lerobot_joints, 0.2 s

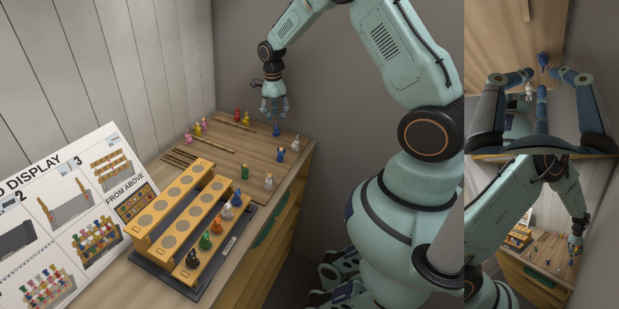R joints 26 38 94 -5 48 102, 448 -250 111, -12 -6 -99, -55 -83 12, 30, tips 0 -23 146, 20 11 146, -20 12 147. Torso joints 309. Base. Camera 118 630 643, 40 -67 -62, -86 -51 0
{"j1.pos": 25.7, "j2.pos": 37.8, "j3.pos": 94.4, "j4.pos": -5.2, "j5.pos": 48.0, "j6.pos": 101.6, "grip.pos": 21, "thumb_x.pos": 0.0, "thumb_y.pos": -22.9, "thumb_z.pos": 146.3, "index_x.pos": 19.7, "index_y.pos": 11.3, "index_z.pos": 146.2, "middle_x.pos": -19.9, "middle_y.pos": 11.5, "middle_z.pos": 146.5, "t1.pos": 308.7, "forward.pos": 0.0, "left.pos": 0.0, "turn_left.pos": 0.0}

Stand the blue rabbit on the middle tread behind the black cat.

{"j1.pos": 26.2, "j2.pos": 39.1, "j3.pos": 93.9, "j4.pos": -5.7, "j5.pos": 46.8, "j6.pos": 101.5, "grip.pos": 21, "thumb_x.pos": 0.0, "thumb_y.pos": -22.8, "thumb_z.pos": 146.4, "index_x.pos": 19.5, "index_y.pos": 11.3, "index_z.pos": 146.2, "middle_x.pos": -20.5, "middle_y.pos": 11.7, "middle_z.pos": 146.6, "t1.pos": 308.7, "forward.pos": -0.1, "left.pos": 0.1, "turn_left.pos": 0.0}
